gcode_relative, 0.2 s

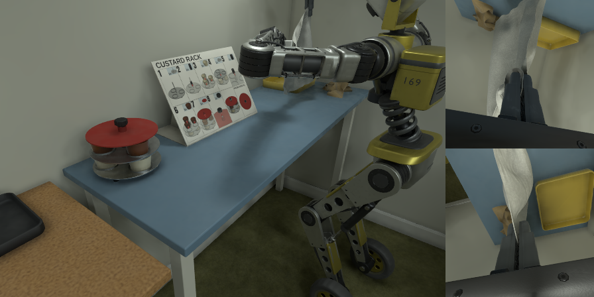R 450 -117 388, 3 -20 -98, 99 16 -1, 2. L 416 61 236, 28 -85 -45, 94 33 -5, 2. Base. Camera -343 1077 463, 66 -59 -46, -66 -75 0

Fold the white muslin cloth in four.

T1 G91 G1 X-3.5 Y5.9 Z5.6 A-2.3 B-0.3 C0.0 S0.2
T2 G91 G1 X-0.6 Y-9.2 Z-5.8 A-4.5 B-1.8 C-0.4 S0.5
